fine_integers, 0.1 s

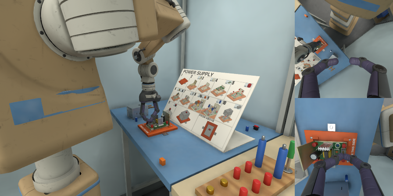R 398 -42 54, 1 0 -100, -93 37 -1, 0, tips 0 -8 144, 0 4 143. L 263 140 379, 0 0 -100, -51 86 0, 25, tips 0 21 130, 0 -20 130. Base. Camera -116 -484 350, 72 64 -27, 65 -76 -3
39829,-4182,5383,-17523,25967,-23,0,0,-782,14433,0,377,14349,26317,14036,37904,8278,-30296,-28,2460,0,2085,13021,0,-2035,13043,0,0,0

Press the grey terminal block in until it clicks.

39641,-4411,4078,-17569,26007,-28,0,0,3173,11235,0,-4481,9353,26368,14005,37900,8272,-30295,-44,2435,0,2156,13018,0,-2063,13055,-7,-2,0
